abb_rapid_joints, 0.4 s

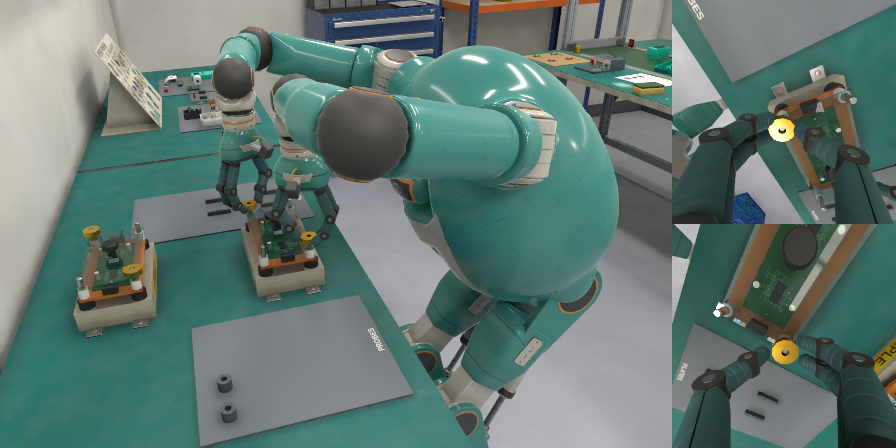R joints 120 60 -75 114 101 -89 46, 449 -93 899, 1 1 -100, 82 58 1, 31, tips 0 -24 146, 12 23 146, -12 24 146. L joints 129 62 -82 128 -74 81 67, 371 79 900, -1 -2 -100, 90 -44 0, 20, tips 0 19 146, 12 -18 146, -12 -19 147. Torso joints 365. Base. Camera 520 891 1347, -21 -86 -46, -96 26 -5
T_ROB_R: MoveAbsJ [120.2,60.2,-75.2,114.0,101.5,-88.9,45.7], vmax, fine, tool0;
T_ROB_R: g_MoveTo 30.7;
T_ROB_R: Set_thumb [0.0,-24.3,145.7];
T_ROB_R: Set_index [11.5,23.2,146.4];
T_ROB_R: Set_middle [-11.5,23.7,146.3];
T_ROB_L: MoveAbsJ [128.9,61.6,-82.3,128.1,-73.6,80.6,67.1], vmax, fine, tool0;
T_ROB_L: g_MoveTo 20.4;
T_ROB_L: Set_thumb [0.0,18.9,145.6];
T_ROB_L: Set_index [11.5,-18.0,146.0];
T_ROB_L: Set_middle [-11.5,-19.1,146.9];
Set_torso [365.1];
Set_base [0.0,0.0,0.0];

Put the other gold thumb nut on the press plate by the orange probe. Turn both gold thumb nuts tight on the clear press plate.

T_ROB_R: MoveAbsJ [118.2,59.5,-72.6,113.4,100.8,-91.0,-5.7], vmax, fine, tool0;
T_ROB_R: g_MoveTo 30.8;
T_ROB_R: Set_thumb [0.0,-24.4,145.6];
T_ROB_R: Set_index [11.5,23.1,146.4];
T_ROB_R: Set_middle [-11.5,23.0,146.2];
T_ROB_L: MoveAbsJ [125.1,61.3,-77.9,127.9,-74.1,83.3,16.7], vmax, fine, tool0;
T_ROB_L: g_MoveTo 5.9;
T_ROB_L: Set_thumb [0.0,7.8,141.5];
T_ROB_L: Set_index [11.5,-11.8,144.1];
T_ROB_L: Set_middle [-11.5,-8.1,143.1];
